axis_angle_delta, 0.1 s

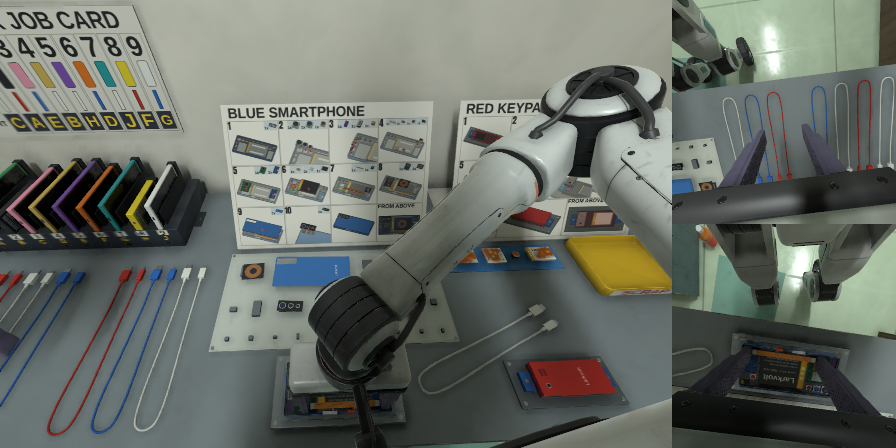R 256 -64 24, 0 1 -100, 22 98 1, 107. L 397 365 165, 0 0 -100, 20 98 0, 60. Base. Camera 147 -21 527, 66 -18 -73, -26 -97 0

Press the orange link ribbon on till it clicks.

right position: 0.0 0.0 0.0; gripper: 11.8
left position: 0.0 0.0 0.0
